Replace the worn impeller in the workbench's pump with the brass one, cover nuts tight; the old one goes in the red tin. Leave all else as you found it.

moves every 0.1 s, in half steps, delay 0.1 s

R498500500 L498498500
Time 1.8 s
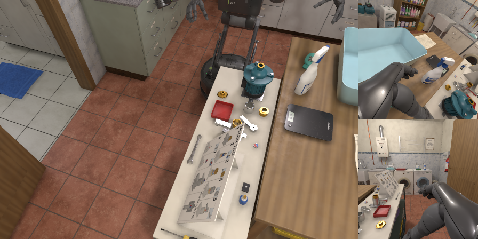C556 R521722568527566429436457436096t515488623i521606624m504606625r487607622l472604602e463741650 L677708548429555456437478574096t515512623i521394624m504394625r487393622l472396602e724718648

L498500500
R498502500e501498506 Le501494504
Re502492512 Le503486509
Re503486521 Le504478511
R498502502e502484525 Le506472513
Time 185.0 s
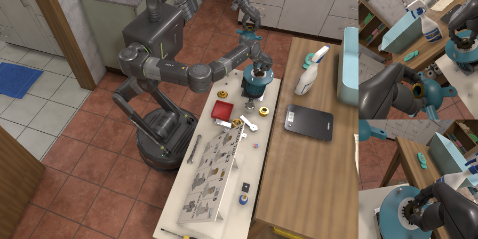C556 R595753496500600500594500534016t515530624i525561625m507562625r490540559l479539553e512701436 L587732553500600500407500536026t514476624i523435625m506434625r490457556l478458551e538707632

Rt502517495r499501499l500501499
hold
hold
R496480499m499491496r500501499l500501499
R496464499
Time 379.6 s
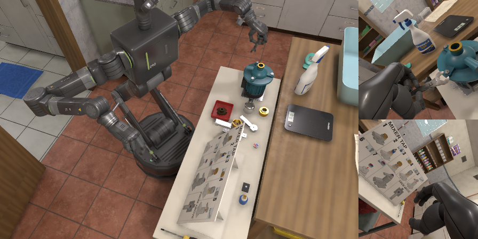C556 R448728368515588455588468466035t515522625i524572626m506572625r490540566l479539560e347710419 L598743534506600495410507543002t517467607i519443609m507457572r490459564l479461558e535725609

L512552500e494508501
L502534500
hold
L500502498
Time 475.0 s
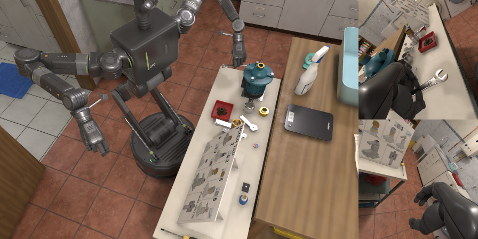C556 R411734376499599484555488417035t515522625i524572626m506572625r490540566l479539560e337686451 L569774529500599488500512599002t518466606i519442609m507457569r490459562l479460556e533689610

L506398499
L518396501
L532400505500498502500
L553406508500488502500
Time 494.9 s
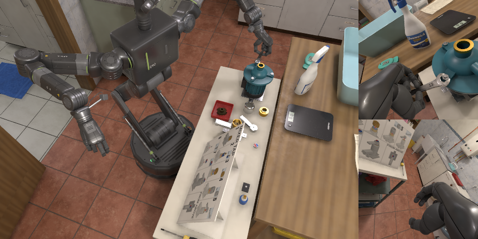C556 R412734376499599484555488417035t515522625i524572626m506572625r490540566l479539560e337686451 L603757528488598484408495540002t517466606i519443609m507455563r490457556l478458551e543663591

hold
hold
hold
L509498493500516500500
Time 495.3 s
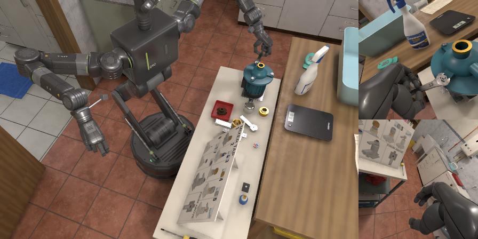C556 R412734376499599484555488417035t515522625i524572626m506572625r490540566l479539560e337686451 L603757527488598484408495540002t517466606i519443609m507455563r490457556l478458551e544662590

L516498486502532500500
L521500483500542500500
L521500481500544500500
L519500481500544500500
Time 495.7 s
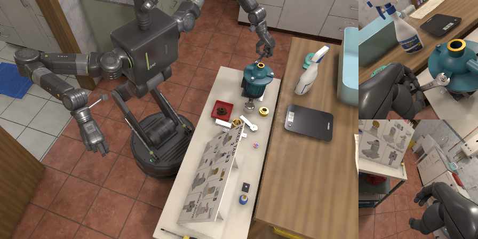C556 R412734376499599484555488417035t515522625i524572626m506572625r490540566l479539560e337686451 L605757526485598487418495557002t518466606i519443609m507455563r490457556l478458551e545671595

L518498478500540500500
L511498483500528500500
L506498491
hold
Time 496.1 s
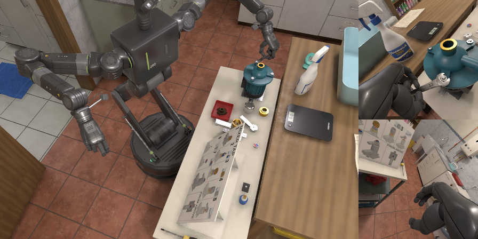C556 R412734376499599484555488417035t515522625i524572626m506572625r490540566l479539560e337686451 L608757523482598491433495574002t517466606i519443609m507455563r490457556l478458551e550685598

hold
hold
hold
L504498490500512500500
L509498483500526500500
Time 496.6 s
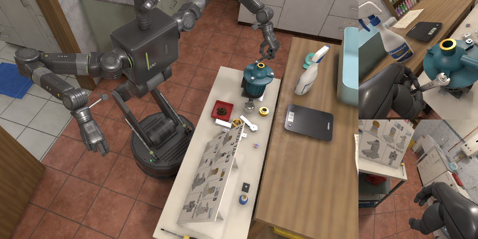C556 R412734376499599484555488417035t515522625i524572626m506572625r490540566l479539560e337686452 L608757523482598491433495574002t518466606i519443609m507455563r490457556l478458551e550685598

L511498480500534500500
L512500478500536500500
L510498477500536500500
L508498477500534498500
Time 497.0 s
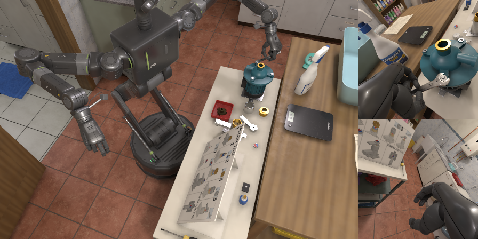C556 R412734376499599484555488417035t515522625i524572626m506572625r490540566l479539560e337686451 L610757520480598494448495585002t518466606i519443609m507455563r490457556l478458551e554693596

L504498485500522498500
L501498492502510500500
L501498496
Lt501493497i501507496
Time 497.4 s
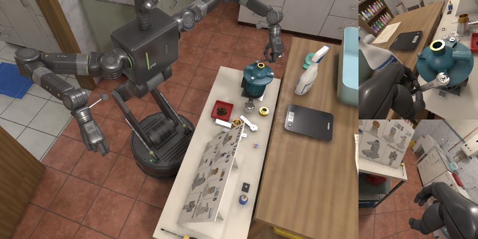C556 R412734376499599484555488417035t515522625i524572626m506572625r490540566l479539560e337686452 L611757518480598497462495592002t518466606i519443609m507455563r490457556l478458551e557699594

hold
L501498492500506500500
L502498486500518500500
L505498481500528500500
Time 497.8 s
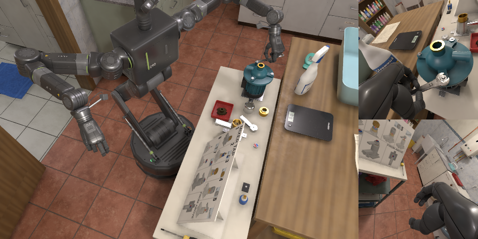C556 R412734376499599484555488417035t515522625i524572626m506572625r490540566l479539560e337686452 L611757518480598498463494593002t517466606i518443609m507455563r490457556l478458551e558700593

L504498476500532500500
L503498480500526500500
hold
hold
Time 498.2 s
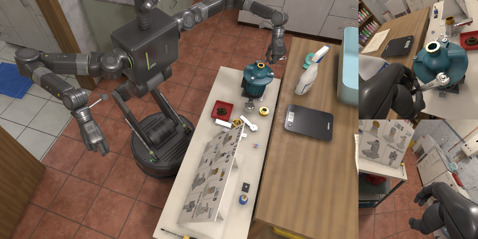C556 R412734376499599484555488417035t515522625i524572626m506572625r490540566l479539560e337686451 L612757515480598501480494598002t518466607i518444609m507455563r490457556l478458551e562708589

hold
hold
L500498488500512500500
L501498480500524500500
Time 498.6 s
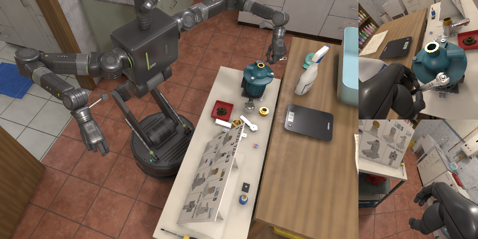C556 R412734376499599484555488417035t515522625i524572626m506572625r490540566l479539560e337686452 L612757515480598502482495598002t518466607i518444609m507455563r490457556l478458551e562709588

L500500474500532500500
L500498476500530500500
L499498482500520498500
L500498488500510500500
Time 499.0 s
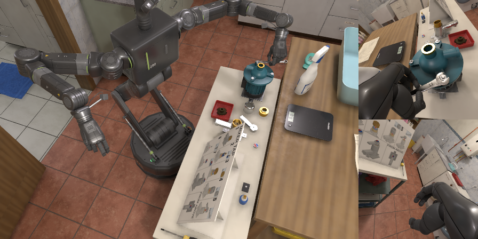C556 R412734376499599484555488417035t515522625i524572626m506572625r490540566l479539560e337686451 L612757512480598505498494600002t518466607i518444609m507455563r490457556l478458551e566715582

hold
L499498494
hold
L499498492500506500500
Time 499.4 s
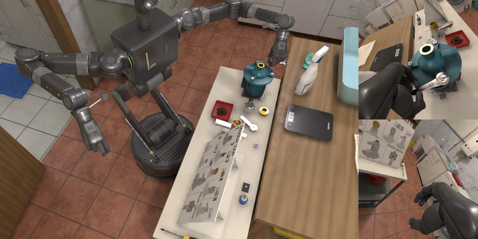C556 R412734376499599484555488417035t515522625i524572626m506572625r490540566l479539560e337686452 L612757512480598506503494600002t518466607i518444609m507455563r490457556l478458551e567717581

L498498486500516500500
L497498479500526500500
L494498475500530500500
L494498475500530500500
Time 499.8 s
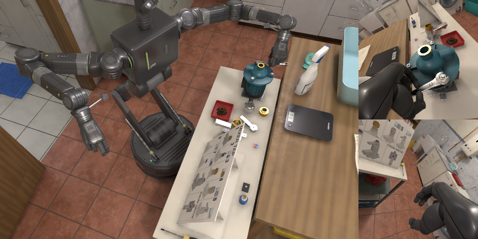C556 R412734376499599484555487417035t515522625i524572626m506572625r490540566l479539560e337686452 L612757510481598508514494599002t518467607i518444609m507455563r490457556l478458551e568719578

L492498474500530500500
L493498479500524500500
hold
L496498489500506500500
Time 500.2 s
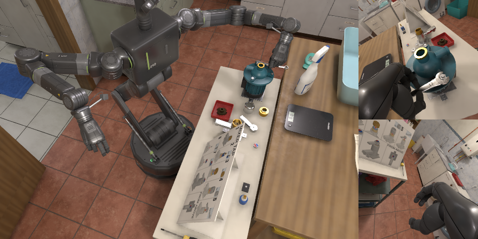C556 R412734376499599484555488417035t515522625i524572626m506572625r490540566l479539560e337686452 L611757508483598511530494595002t518467607i518444609m507455563r490457556l478458551e571722571

hold
hold
L499498496498492500500
L500498500498482500500t499492495
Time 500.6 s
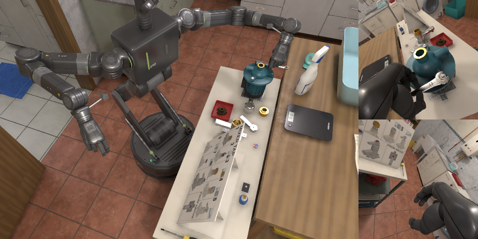C556 R412734376499599484555488417035t515522625i524572626m506572625r490540566l479539560e337686452 L611757508483598511531494595002t518467607i518444609m507455563r490457556l478458551e571722570

L501498504500476500500
L503498507500476500500
L503498507500484500500
L502498502
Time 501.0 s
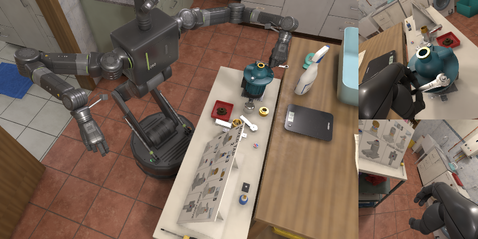C556 R411734376499599484555488417035t515522625i524572626m506572625r490540566l479539560e337686452 L611757508482598508518495598002t517466607i518443609m507455563r490457556l478458551e570721574

hold
hold
L501500496500502500500
L501500496500504500500
L505498497
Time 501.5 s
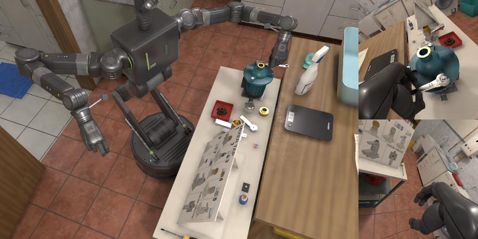C556 R412734376499599484555488417035t515522625i524572626m506572625r490540566l479539560e337686452 L611757509482598508516495599002t517466607i518443609m507455563r490457556l478458551e569720576

L511498498
L516496499
L521496497
L523492498
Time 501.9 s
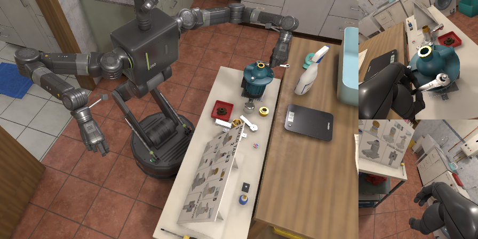C556 R412734376499599484555488417035t515522625i524572626m506572625r490540566l479539560e337686452 L613757509482598508518495598002t517466607i518443609m507455563r490457556l478458551e570721574

L523490498
L521482497
L515476496
L511480498
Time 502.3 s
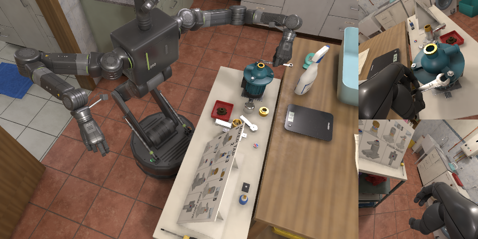C556 R412734376499599484555488417035t515522625i524572626m506572625r490540566l479539560e337686452 L617755509482598508518495598002t517466606i518443609m507455563r490457556l478458551e571721570

hold
hold
hold
L500472498
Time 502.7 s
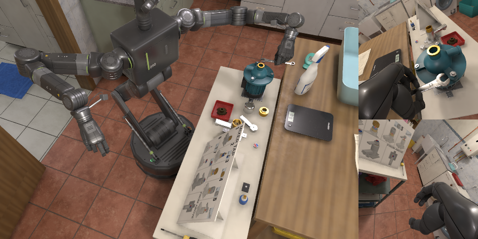C556 R412734376499599484555488417035t515522625i524572626m506572625r490540566l479539560e337686452 L618753509482598508518495598002t517466606i518443609m507455563r490457556l478458551e572721568

L502444498500494500500
L507426497498476498500
L511432498499452496500
L516454499497432495500
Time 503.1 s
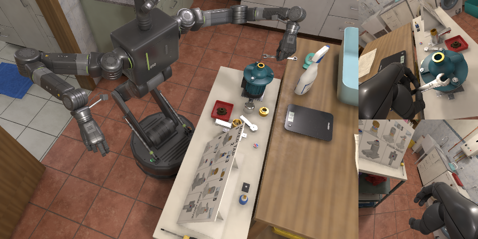C556 R412734376499599484555488417035t515522625i524572626m506572625r490540566l479539560e337686452 L619743508482598506509495599002t517466606i518443609m507455563r490457556l478458551e573719568

L519476497495422495500
L521494497492418499500
L521500495492416501500
L521510495491420503500
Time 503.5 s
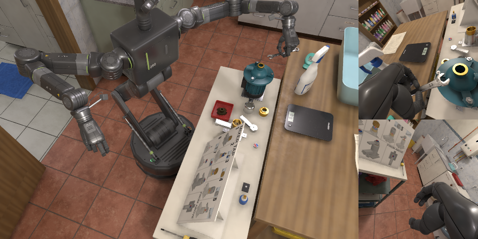C556 R412734376499599484555488417035t515522625i524572626m506572625r490540566l479539560e337686452 L622739508484599494460499592002t517466606i518443609m507455563r490457556l478458551e568714580

L517522495493428505500
L511540496493450505500
L507556497495472503500
L504562499
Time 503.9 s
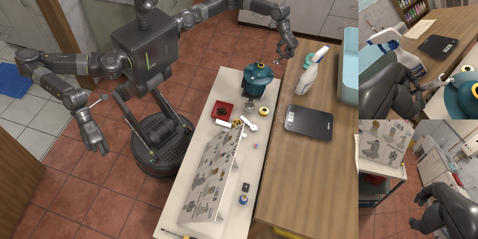C556 R412734376499599484555488417035t515522625i524572626m506572625r490540566l479539560e337686452 L625744507486598484427501568002t517466606i518443609m507455563r490457556l478458551e563708588

L502556498
L500534498
L500514498
hold
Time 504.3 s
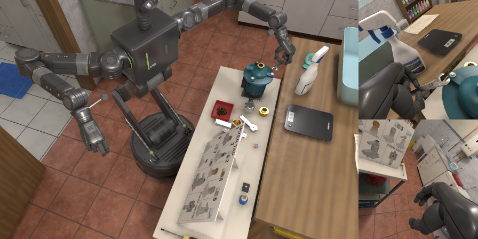C556 R412734376499599484555488417035t515522625i524572626m506572625r490540566l479539560e337686452 L625753507486598483425501566002t517466606i518443609m507455563r490457556l478458551e562708589

hold
hold
L495508493502496502500
L492514489504494503500
L490518488
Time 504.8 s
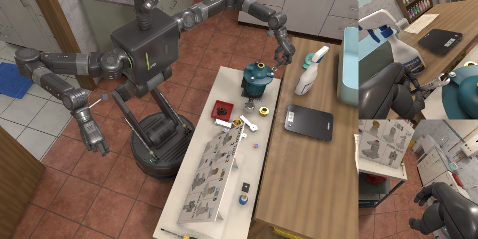C556 R412734376499599484555488417035t515522625i524572626m506572625r490540566l479539560e337686452 L625754507486598483424500565002t517466606i518443609m507455563r490457556l478458551e562708589

L493514491502498502500
hold
hold
L502500498
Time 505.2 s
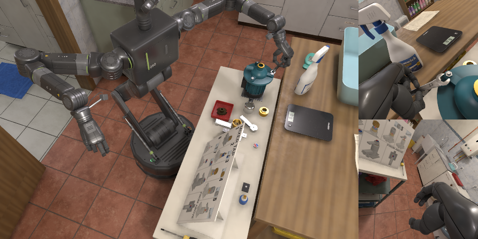C556 R412734376499599484555488417035t515522625i524572626m506572625r490540566l479539560e337686452 L624757506485597484423499564002t517466606i518443609m507455563r490457556l478458551e562709589

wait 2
L499498496
L499498494
L497498493
L499498494
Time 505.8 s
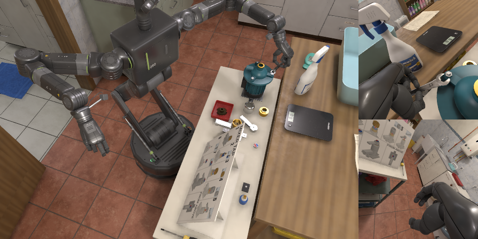C556 R412734376499599484555488417035t515522625i524572626m506572625r490540566l479539560e337686452 L623757505485597484423498564002t517466606i518443609m507455563r490457556l478458551e562709588

L501498494500502500500
L503498492
L505500493500504500500
L505500493500504500500
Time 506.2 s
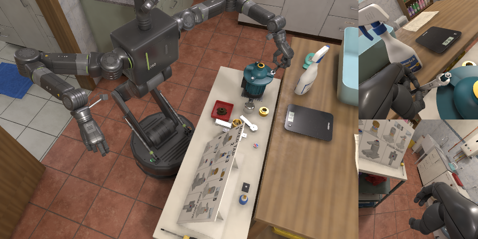C556 R412734376499599484555488417035t515522625i524572626m506572625r490540566l479539560e337686452 L623757504484597484424499565002t517466606i518443609m507455563r490457556l478458551e563710588

L505498493500506500500
L505498493500506500500
L503498492500506500500
L501500494t502494497i502508495
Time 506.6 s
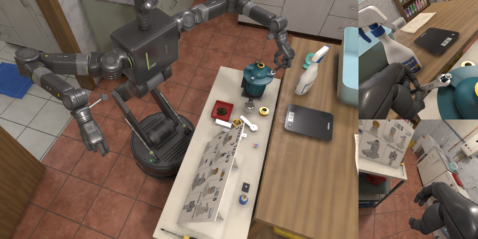C556 R412734376499599484555488417035t515522625i524572626m506572625r490540566l479539560e337686452 L624757504484597484426499568002t517466606i518443609m507455563r490457556l478458551e564711586

hold
hold
L499500494500502500500
L497500491500504500500
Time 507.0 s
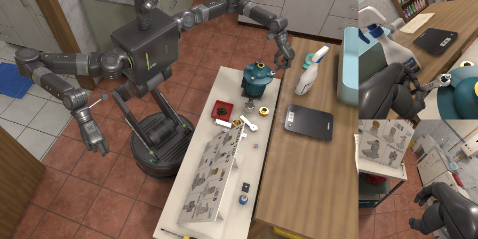C556 R412734376499599484555488417035t515522625i524572626m506572625r490540566l479539560e337686452 L624757503484597484427499568002t517466607i519443609m507455563r490457556l478458551e564712586

L498498489500506500500
L497498491
L498498489500504500500
L495500491500504500500
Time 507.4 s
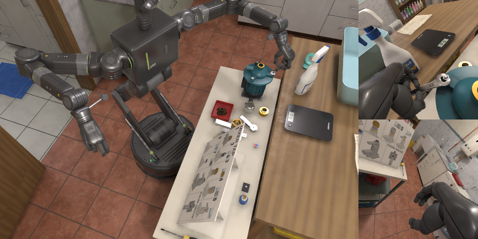C556 R412734376499599484555488417035t515522625i524572626m506572625r490540566l479539560e337686452 L624757502483597485429499571002t518466607i519443609m507455563r490457556l478458551e564713585

L495500491500504500500
L495500491
L497500493502502500500
hold
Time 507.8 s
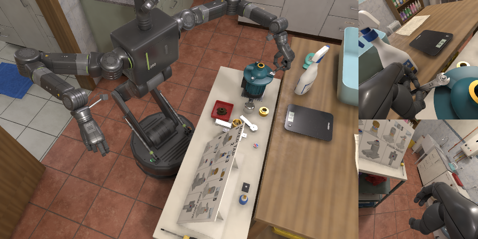C556 R412734376499599484555488417035t515522625i524572626m506572625r490540566l479539560e337686452 L623757501483597485431499572002t518466607i519443609m507455563r490457556l478458551e564714585

hold
hold
L502498488500514500500e508506487
L507498481500526500500
L510500475500536500500
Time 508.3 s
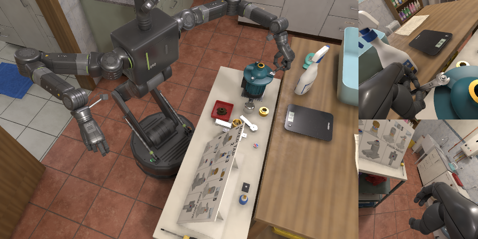C556 R412734376499599484555488417035t515522625i524572626m506572625r490540566l479539560e337686452 L623757501483598486432499574002t518466607i519443609m507455563r490457556l478458551e565714584

L510500475500538500500
L508498475500538500500
L506498475500536500500
L503498482500526500500
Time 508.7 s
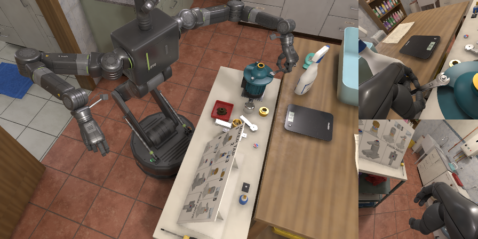C556 R412734376499599484555488417035t515522625i524572626m506572625r490540566l479539560e337686452 L625757497480598490451499587002t518466607i519443609m507455563r490457556l478458551e569720576

hold
L497498493
L497498495
hold
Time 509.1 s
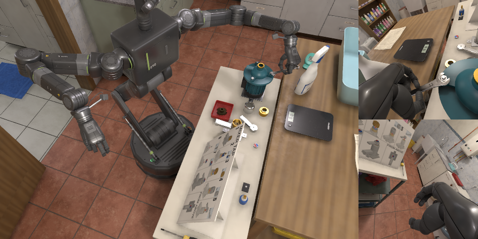C556 R412734376499599484555488417035t515522625i524572626m506572625r490540566l479539560e337686452 L626757495479598493461499592002t518466607i519443609m507455563r490457556l478458551e571722571

L496498497500498500500
L496498499500494500500
L498498502500492500500
L501498504
L509496507
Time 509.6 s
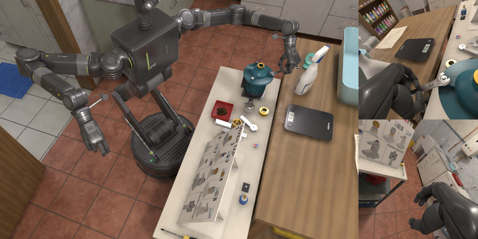C556 R412734376499599484555488417035t515522625i524572626m506572625r490540566l479539560e337686452 L626757496479597492459499591002t518466607i519443609m507455563r490457556l478458551e570721572

L515496510
L518494511
L519492509
L515484506
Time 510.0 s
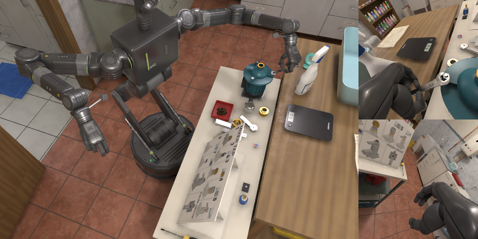C556 R411734376499599484555488417035t515522625i524572626m506572625r490540566l479539560e337686452 L628757498479598492458499591002t518466607i519444609m507455563r490457556l478458551e571721572

L511478506
L501480508502490498500
L486488514502472498500
L473496520503454496500
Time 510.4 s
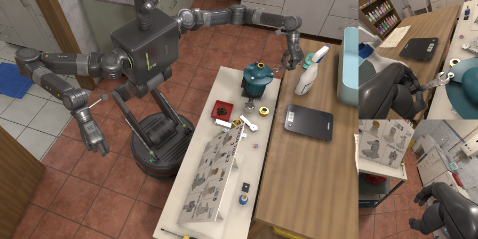C556 R412734376499599484555488417035t515522625i524572626m506572625r490540566l479539560e337686452 L630754499480598491457499590002t518466607i519444609m507455563r490457556l478458551e571720572

L466498525503444496500
L464498525503440496500t501493496i501507496
L464498525500442498500
L462500522498442500500
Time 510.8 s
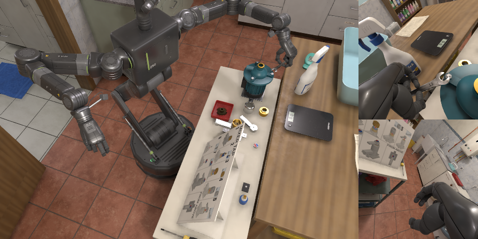C556 R412734376499599484555488417035t515522625i524572626m506572625r490540566l479539560e337686452 L624753504486598488430499571002t518466607i519444609m507455563r490457556l478458551e564712586

L464500523498440500500
L464498523498440500500
L466498525498438502500
L466498523496442501500
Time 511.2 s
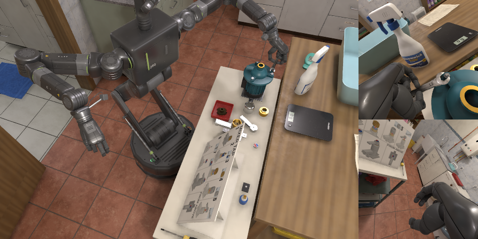C556 R412734376499599484555488417035t515522625i524572626m506572625r490540566l479539560e337686452 L618753508492598483408500540002t518466607i519444609m507455563r490457556l478458551e558700593

L470500522495448503500
L479500515496462501500
L491500507498480502500
hold
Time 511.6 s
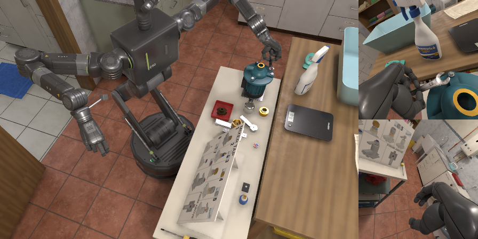C556 R411734376499599484555488417035t515522625i524572626m506572625r490540566l479539560e337686452 L612753513498598478400500508002t518466607i519444609m507455563r490457556l478458551e555696596

hold
L500498498
L498500498500498502500
L493506493501492508500
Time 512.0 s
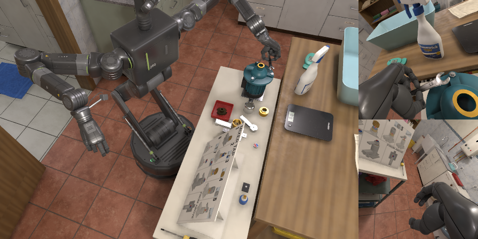C556 R412734376499599484555488417035t515522625i524572626m506572625r490540566l479539560e337686452 L611753513498598478400500505002t518466607i519444609m507455563r490457556l478458551e555696596

L490514488502488514500
L492518487502490512500
L498516489501494506500
L499510494
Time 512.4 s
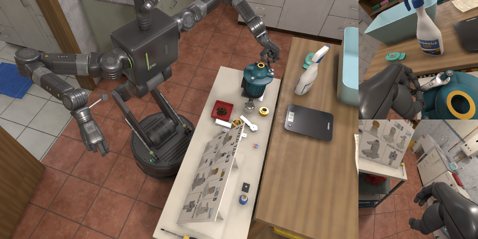C556 R412734376499599484555488417035t515522625i524572626m506572625r490540566l479539560e337686452 L610756511493597478400493499002t518466607i519444609m507455563r490457556l478458551e557699594

hold
L500500498
hold
hold
L503500496
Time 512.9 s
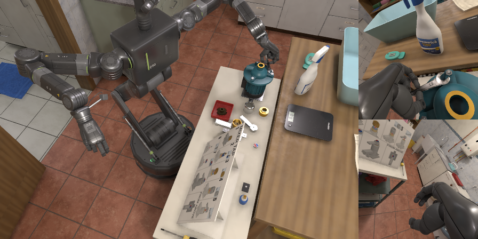C556 R411734376499599484555488417035t515522625i524572626m506572625r490540566l479539560e337686452 L610757511493597478400493498002t518466607i519444609m507455563r490457556l478458551e558700594

L503498494500502500500
L503498494
L503498494
L505500495
